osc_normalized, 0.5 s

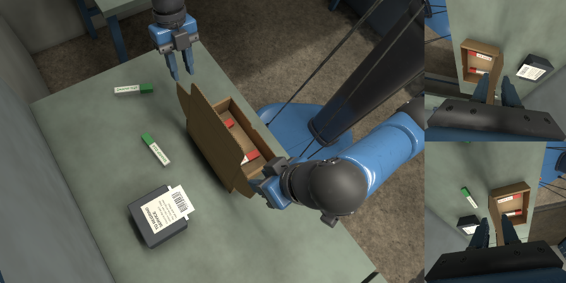R 642 -157 241, 0 38 -93, -100 0 0, 30. L 617 165 242, 6 -36 -93, 99 16 0, 30. Base. Camera 834 234 828, -26 -30 -92, -87 49 9

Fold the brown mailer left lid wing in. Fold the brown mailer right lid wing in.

[0.039, -0.023, 0.004, 0.003, -0.008, 0.094, 0.37, 0.038, 0.025, 0.002, -0.004, -0.012, -0.093, 0.37, 0.000, 0.000, 0.000]
